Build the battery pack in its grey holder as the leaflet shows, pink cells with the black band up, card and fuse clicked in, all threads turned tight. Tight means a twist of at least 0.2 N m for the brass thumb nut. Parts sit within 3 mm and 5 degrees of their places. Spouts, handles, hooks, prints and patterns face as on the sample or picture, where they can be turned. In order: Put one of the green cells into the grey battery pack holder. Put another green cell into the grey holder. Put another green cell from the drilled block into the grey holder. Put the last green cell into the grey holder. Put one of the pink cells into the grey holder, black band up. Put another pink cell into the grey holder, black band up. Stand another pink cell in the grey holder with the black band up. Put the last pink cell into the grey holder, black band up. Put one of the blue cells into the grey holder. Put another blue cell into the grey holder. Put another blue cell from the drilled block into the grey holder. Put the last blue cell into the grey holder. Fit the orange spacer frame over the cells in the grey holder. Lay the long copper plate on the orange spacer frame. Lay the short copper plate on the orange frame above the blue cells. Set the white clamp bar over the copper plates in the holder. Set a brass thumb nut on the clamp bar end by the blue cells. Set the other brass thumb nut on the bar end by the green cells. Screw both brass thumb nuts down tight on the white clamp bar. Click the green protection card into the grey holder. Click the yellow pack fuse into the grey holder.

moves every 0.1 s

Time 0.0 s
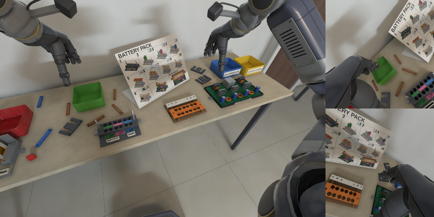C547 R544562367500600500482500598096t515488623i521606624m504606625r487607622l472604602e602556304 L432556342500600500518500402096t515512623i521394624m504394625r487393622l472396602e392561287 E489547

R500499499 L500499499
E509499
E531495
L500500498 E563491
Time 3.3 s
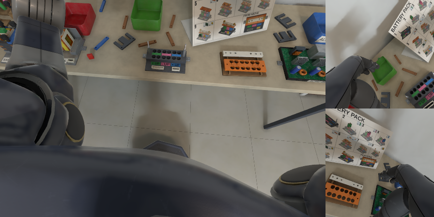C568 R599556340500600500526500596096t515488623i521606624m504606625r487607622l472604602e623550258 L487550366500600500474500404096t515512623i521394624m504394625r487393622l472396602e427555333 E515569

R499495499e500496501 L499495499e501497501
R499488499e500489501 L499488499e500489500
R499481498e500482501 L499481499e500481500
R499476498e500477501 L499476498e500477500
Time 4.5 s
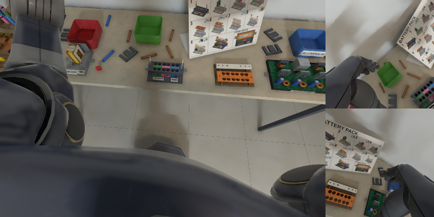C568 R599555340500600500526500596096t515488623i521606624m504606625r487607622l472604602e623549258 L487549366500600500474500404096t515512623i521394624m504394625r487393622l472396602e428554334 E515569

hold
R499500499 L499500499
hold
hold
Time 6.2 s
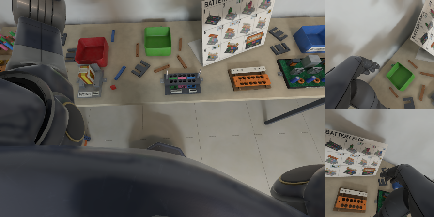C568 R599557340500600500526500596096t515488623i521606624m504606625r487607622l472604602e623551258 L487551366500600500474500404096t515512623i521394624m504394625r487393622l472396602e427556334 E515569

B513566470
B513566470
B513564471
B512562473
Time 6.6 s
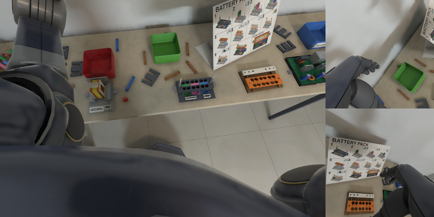C568 R599557340500600500526500596096t515488623i521606624m504606625r487607622l472604602e624551258 L487551366500600500474500404096t515512623i521394624m504394625r487393622l472396602e428556333 E515569

B511558475
B510553476
B509547479
B507540482
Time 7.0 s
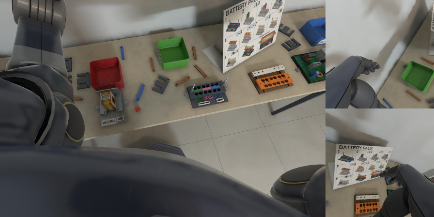C568 R599557340500600500526500596096t515488623i521606624m504606625r487607622l472604602e624551257 L487551366500600500474500404096t515512623i521394624m504394625r487393622l472396602e428556333 E515569

B506533485
B505525488
B503517492
B501509496
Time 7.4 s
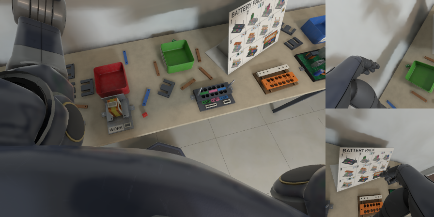C569 R599557339500600500526500596096t515488623i521606624m504606625r487607622l472604602e624551257 L488551366500600500474500404096t515512623i521394624m504394625r487393622l472396602e428556333 E515569

hold
hold
hold
hold
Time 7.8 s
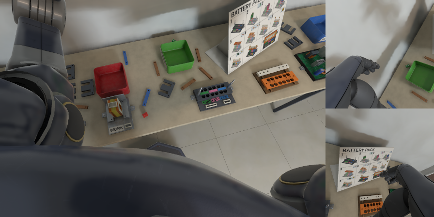C568 R599557340500600500526500596096t515488623i521606624m504606625r487607622l472604602e623551258 L487551366500600500474500404096t515512623i521394624m504394625r487393622l472396602e427556334 E515569

hold
hold
hold
hold
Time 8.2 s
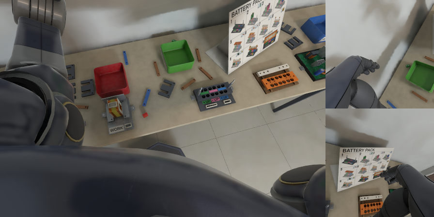C568 R599557340500600500526500596096t515488623i521606624m504606625r487607622l472604602e623551258 L487551366500600500474500404096t515512623i521394624m504394625r487393622l472396602e427556333 E515569

hold
E502499
E517492
E544480
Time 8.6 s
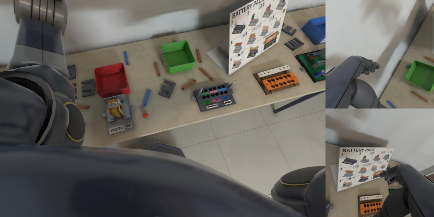C568 R601557338500600500528500596096t515488623i521606624m504606625r487607622l472604602e623551255 L490551366500600500472500404096t515512623i521394624m504394625r487393622l472396602e429556335 E516568

E576465
E607451
E630440
E644433
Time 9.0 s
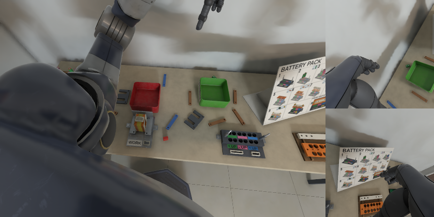C559 R628559296500600500558500582096t515488623i521606624m504606625r487607622l472604602e623553211 L532553359500600500442500418096t515512623i521394624m504394625r487393622l472396602e464558349 E535560

E647432
E639436
E620445
E592457
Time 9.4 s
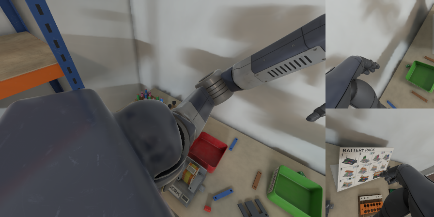C541 R638565194500600500597500526096t515488623i521606624m504606625r487607622l472604602e579559132 L604559304500600500403500474096t515512623i521394624m504394625r487393622l472396602e545564340 E575541

E557473
hold
hold
hold
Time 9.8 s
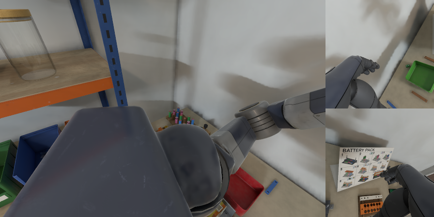C536 R628567167500600500600500507096t515488623i521606624m504606625r487607622l472604602e559561117 L616561281500600500400500493096t515512623i521394624m504394625r487393622l472396602e566566327 E586536

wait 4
Li499500500m500504500
Li498500500m500524497r500516501l500505502
Li496500500m501551480r500543492l502529507
Li495500500m502556456r502563465l506558492
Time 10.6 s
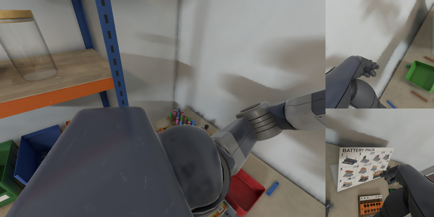C535 R628567167500600500600500507096t515488623i521606624m504606625r487607622l472604602e558561117 L616561281500600500400500493090t515512623i519394624m504419622r487411622l472404606e566566327 E586536

Lm502536456r503550448l507560464
Lm501514471r503524456l505536452
Ll502510466
Lm500501495l500499486
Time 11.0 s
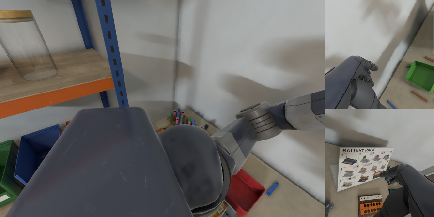C535 R628567167500600500600500507096t515488623i521606624m504606625r487607622l472604602e558561117 L616561281500600500400500493071t515512623i515396624m506456578r490460570l479462564e566566327 E586536

Lr500500496l500499496
hold
Ri501500500m501500500r500484501l500495502
Ri502500500r500456492l502471507
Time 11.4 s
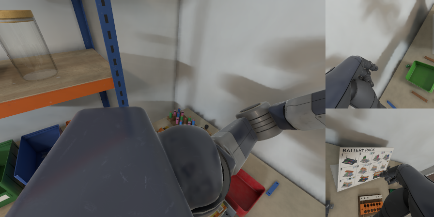C535 R628567167500600500600500507096t515488623i521606624m504606625r487604622l472603603e558561117 L616561281500600500400500493071t515512623i515396624m506456575r490460567l479461560e566566327 E586536

Rm502500500r502437465l506442492
Ri502500500r503450448l507440464
Rr503476456l505465455
Rr501496478l501492466
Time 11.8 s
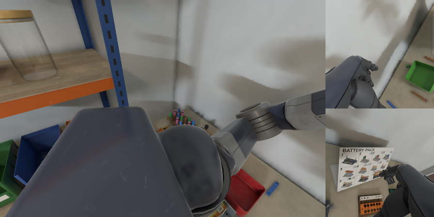C535 R628567167500600500600500507096t515488623i524605624m506606625r490539575l479538575e558561117 L616561281500600500400500493071t515512623i515396624m506456575r490460567l479461560e566566327 E586536

Rl500501488
Rr500501496l501500494
E487506
Rr500500498l500500498 E461519
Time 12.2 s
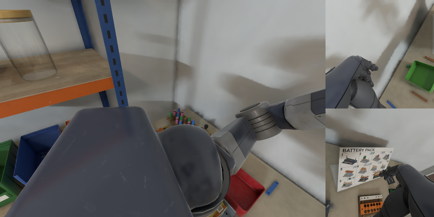C536 R629567168500600500600500508096t515488623i524605624m506606625r490540567l479539561e560561118 L616561282500600500400500492071t515512623i515396624m506456575r490460567l479461560e565566328 E585536

Rr500500499l500500499 E427534
E396549
E375558
E368561
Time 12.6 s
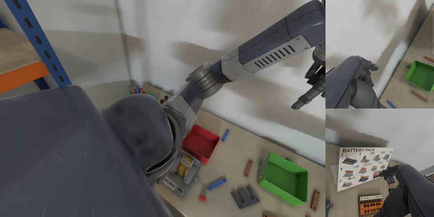C546 R642563224500600500589500545096t515488623i524605624m506606625r490540566l479539560e597557152 L587557325500600500411500455071t515512623i515396624m506456575r490460567l479461560e522562348 E563547

E377557
E400547
E435531
hold
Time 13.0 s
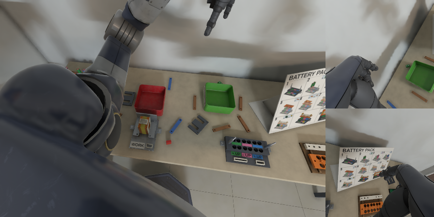C559 R629559293500600500559500580096t515488623i524605624m506606625r490540566l479539560e622553208 L535553358500600500441500420071t515512623i515396624m506456575r490460567l479461560e467558349 E536559

hold
hold
hold
hold
hold
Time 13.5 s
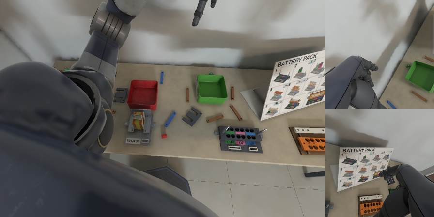C560 R627559299500600500556500583096t515488623i524605624m506606625r490540566l479539560e623553214 L529553360500600500444500417071t515512623i515396624m506456575r490460567l479461560e462558348 E534560

R500506500501498500500t500502501i500497501m500498500 L489504500500498500500t500498501i500502501e486502500
R502513501502495500500t500510501i500487501m500490500 L478510502500496500500t500490501i500510501e470502499
R503520503503492501500t500511501i500485501m500488500 L466515504500494500500t500488501i500512501e455501495
R504526504503489501500t500514501i500488500m500488500 L457519505500492500500t500486501i500512500e445498490
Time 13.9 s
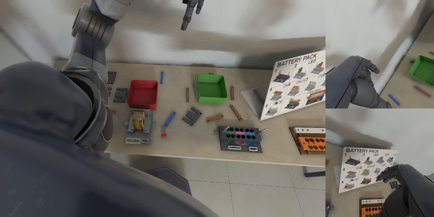C560 R628567301498600503548498588082t515498624i524592626m506596625r490540566l479539560e623559212 L518559362500600500450500413057t515504624i515407626m506456575r490460567l479461560e450559347 E534560

R505532504504487501500t500512500i500490500m500488500 L452523505500491500500i500510500e437497483
R506535504505487502500t500513500i500489500m500488500 L451525505500491500500i500511500e436497476
R507534505505486502500t500512500i500489500m500488500 L451523506500491500500t500498498i500512500e440494470
R507536505504486502500t500512500i500490500m500488500 L451524506499491500500t500492499i500511500e444497465
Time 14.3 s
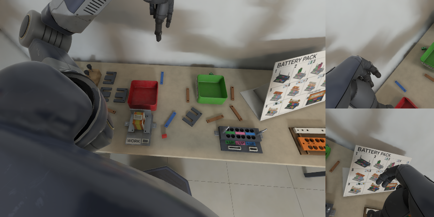C560 R631582304495599509528493596054t515512625i524579626m506582625r490540566l479539560e621573209 L497569365500600500463500407042t515495625i515421626m506456575r490460567l479461560e422557337 E534560

R508536505504486503500i500495500m500495500 L451523506499490500500t500490500i500512500e455507466
R508535506504486503500t500502500i500496500m500495500 L451523506500490500500t500489500i500511500e464519467
R508536506504486503500t500502500m500497500 L451524506500491500500t500489500i500506500e470524466
R507536505504486503500t500507499i499494499m500494499r500500499l500500499 L451524506500491500500t500490500i500504500
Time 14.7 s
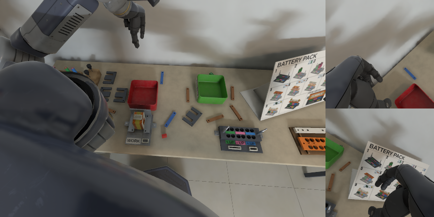C560 R635598307487598513508488599042t515518625i524575626m506575625r490540566l479539560e617584209 L476580368500600499477499403023t515482625i516432626m506456575r490460567l479461560e404563322 E534560

R507535505504486503500t500502500i500499500m500498500l500500499 L452523505500491500500t500490500
R508535505504486503500l501500500 L452523505500490500500t500497499i500508498m500500499r500500499l500500499e485530466
R508535505503486503500l500500501 L451523506501490501500t501483495i502520493m500500497r500500497l500500498
R508535505503486503500r500500501 L451524506500491501500t500498499i500502499m500501500r499500500l501500500
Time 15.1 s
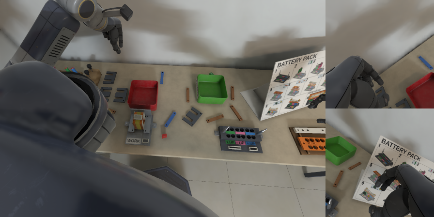C560 R638614309479597514487483598039t515520625i524574626m506574625r490540566l479539560e615591215 L454591371500600500491500400005t516470622i517445622m506456573r491460565l478461559e397576306 E534560

R508535506503486503500i500501500 L452524505500491500500t501487497i502509497m500500499r500499499l501500499
R508535506503486504500 L452523505500491500500t499505503i498488504m500500502r500500501l500500501e503532473
R507531505502488503500 L452523506500491501500t500498500i500500501m500500499l500500499e513541481
R506526504501490502500 L452523506500490501500t499507502i498490503m500500501l500500501e520543486
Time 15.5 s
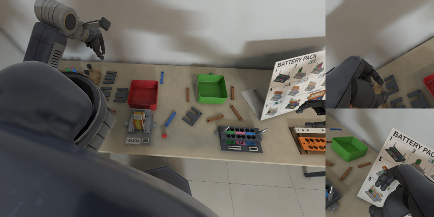C560 R641628312471595513470479593040t515519625i524574626m506574625r490540566l479539560e614590226 L433601374500600499505499400006t515469623i516439625m506457574r490460566l479461559e398590293 E534560

R505519502501492502500 L451523506501490500500e523540489
R503512501501495501500 L451524505501490500500i499494501e525536493
L451524505500491501500e525530498
L452523505500491501500e525524503
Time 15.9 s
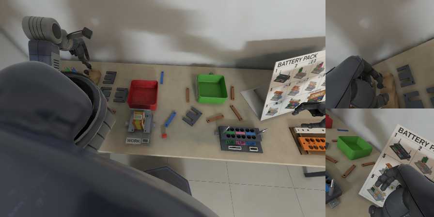C560 R642632313469594512464477590040t515519625i524574626m506574625r490540566l479539560e614586234 L412612377500600500520499402013t515473624i515434626m506456574r490460566l479461560e408606289 E534560

R500500498500500500500 L452523505500490501500e523519506
L452523506500490501500e520514509
L452523507501491501500e518510512
L452522507501491501500e515507515
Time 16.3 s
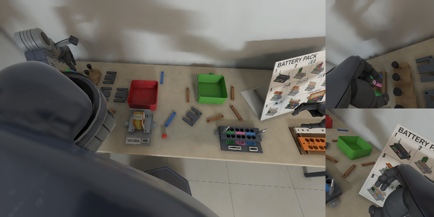C560 R642633313468594511464477590040t515519625i524574626m506574625r490540566l479539560e614586234 L390623379500600499534499406013t515473624i515434626m506456574r490460566l479461560e418613293 E534560

R499499499 L452522506501490500500e508501514
L453522506501490500500
L454521506501491501500
L459520506501492501500
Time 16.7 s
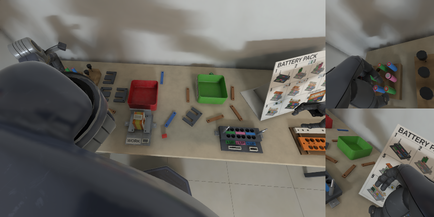C560 R642633313469594511464477590040t515519625i524574626m506574625r490540566l479539560e614586234 L372633382501600499545499411013t515473624i515434626m506456574r490460566l479461560e418612297 E534560

L472516505501494501500
L485511504
L493504502501499501500
hold
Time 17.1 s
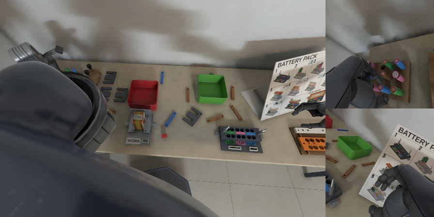C560 R642633313469594511464477590040t515519625i524574626m506574625r490540566l479539560e614586234 L364639383501600499550499413013t515473624i515434626m506456574r490460566l479461560e417610299 E534560

hold
hold
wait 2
R499499498
R499499497 L500498499
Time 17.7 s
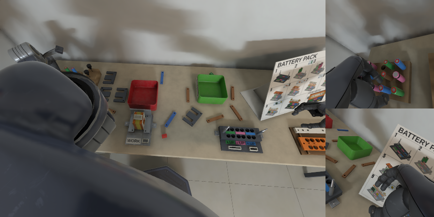C560 R642633313469594511464477590040t515519625i524574626m506574625r490540566l479539560e614586234 L364639383500600500550500413013t515473624i515434626m506456574r490460566l479461560e417610299 E534560

hold
hold
R500499499
hold
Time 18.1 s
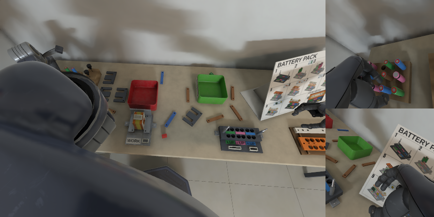C560 R642633313469594511464477590040t515519625i524574626m506574625r490540566l479539560e614586234 L364638383500600500550500413013t515473624i515434626m506456574r490460566l479461560e416610299 E534560

L501504499
L503512500
L504518500
L504520501
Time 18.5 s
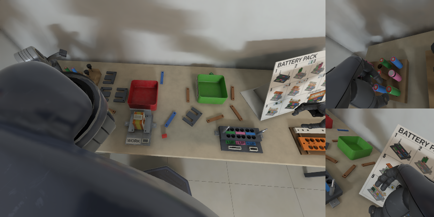C560 R642633313469594511464477590040t515519625i524574626m506574625r490540566l479539560e614586234 L365644384500600500550500413013t515473624i515434626m506456574r490460566l479461560e418611298 E534560

L504520500500499501500t500495500i500506500
L502517499
L500511499t500495500i500506500
Lt500496500i501506500
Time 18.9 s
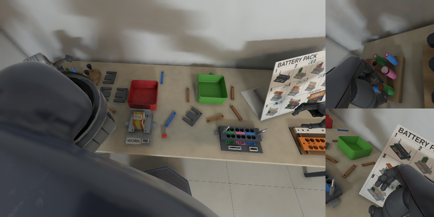C560 R642633313469594511464477590040t515519625i524574626m506574625r490540566l479539560e614586234 L366651384499600500551500414007t515469624i515439626m506456574r490460566l479461560e420613298 E534560

Lt500498500i500504499
Lt501493498i502509497m500500498r500499498l500500498
Lt501487496i502513495m500500497r500500497l501500497
Lt501485495i502513495
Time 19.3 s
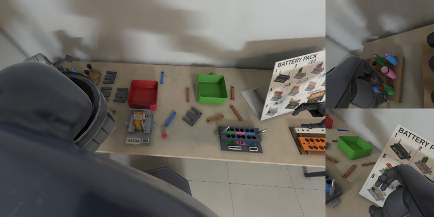C560 R642633313469594511464477590040t515519625i524574626m506574625r490540566l479539560e614586234 L366651384499600500551500414005t515469624i516441625m506456572r490460564l479461558e420613298 E534560

Lt501484495i502514495m500500497r500500497l501499497
Lm500500497r500500497
Lm500500497l500500498
Lm500500497r500500497l500500498
hold
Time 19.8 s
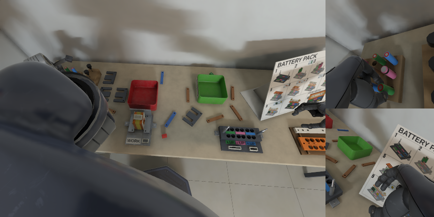C560 R642633313469594511464477590040t515519625i524574626m506574625r490540566l479539560e614586234 L366651384500600500551500414005t515468624i516441625m506456569r491460560l479461555e420613298 E534560

L500493499t502485495m500500497r500499497l500499498
L500483499
L500470499
L500457499t502486496m500500497r499499499l500499498e488490503
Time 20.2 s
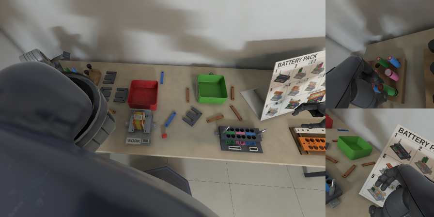C560 R642633313469594511464477590040t515519625i524574626m506574625r490540566l479539560e614586234 L366644384499600500551500414005t515468624i516441625m506456566r491459558l479460553e419612298 E534560

L502449499501501500500
L505447500
L515455504500503499500m500499499r500499499l500499499
L529468510499506499500
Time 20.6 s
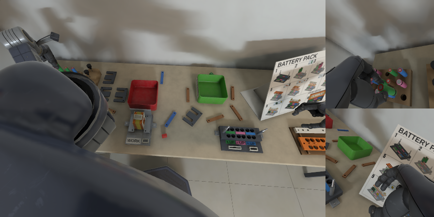C560 R642632313469594511464477590040t515519625i524574626m506574625r490540566l479539560e614586234 L369623385500600500549501413005t515468624i516441625m506456563r490458557l478459551e414606301 E534560

L540482514499508500500
L548492516500509500500
L551498516500510500500
L551500516500510500500e510504507
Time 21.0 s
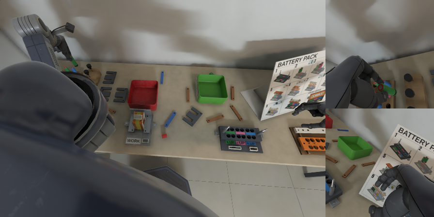C560 R642632313469594511464477590040t515519625i524574626m506574625r490540566l479539560e614586234 L389618392499600500537500407006t515468624i516441625m507455563r490458556l478458551e418608305 E534560

L551500517500510500500e509502508
L551499516500510499500
L551499515500510499500
L552499513500509499500
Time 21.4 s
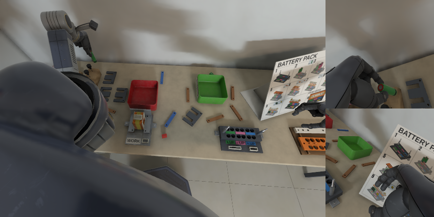C560 R642632313469594511464477590040t515519625i524574626m506574625r490540566l479539560e614586234 L412618400500600500522500402006t515468624i516441625m507455563r490458556l478458551e423608309 E534560

L553499511501509500500
L552499510501509500500
L552499508500509500500
L553499505500509499500e511498511
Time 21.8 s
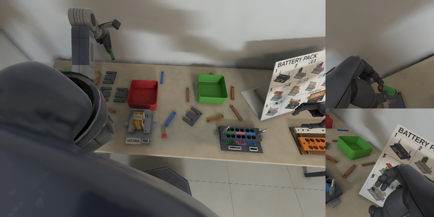C560 R642632313469594511464477590040t515519625i524574626m506574625r490540566l479539560e614586234 L435618404499600500508500400006t515468624i516441625m507455563r490458556l478458551e429609314 E534560

L554499503500509499500e511498510
L554499501500508500500e513499511
L554499499500508500500
L553499497500507499500
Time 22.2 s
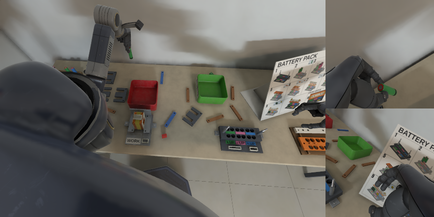C560 R642632313469594511464477590040t515519625i524574626m506574625r490540566l479539560e614586233 L459618405499600500495500400006t515468624i516441625m507455563r490458556l478458551e434609318 E534560

L553499494500507499500
L553499490501507500500
L552499488501506500500
L551500485500506500500e516498508
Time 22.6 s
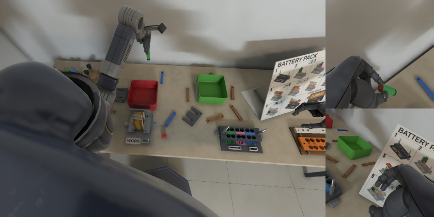C560 R642632312469594511464477590040t515519625i524574626m506574625r490540566l479539560e614586233 L483618402500600500485500401006t515468624i516441625m507455563r490458556l478458551e442609321 E534560

L551499482500505499500e515497508
L550499480500505499500
L548499477500504500500
L547499475500504500500
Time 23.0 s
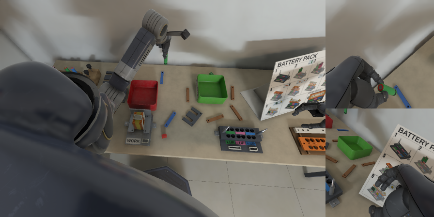C560 R642633312468594511464477590040t515519625i524574626m506574625r490540566l479539560e614586233 L505618393500600500478500402006t515468624i516441625m507455563r490458556l478458551e450609324 E534560

L546499472500503500500
L545499470500502500500
L543500468499502500500e521497504
L541500466e521497504
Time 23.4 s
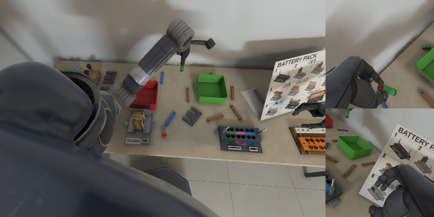C560 R642633312468594511464477590040t515519625i524574626m506574625r490540566l479539560e614586233 L525618380499600500474500403006t515468624i516441625m507455563r490458556l478458551e459609325 E534560

L539499464500501499500e523498502
L538499462e525498501
L537499460e527497500
L535499459e528496499
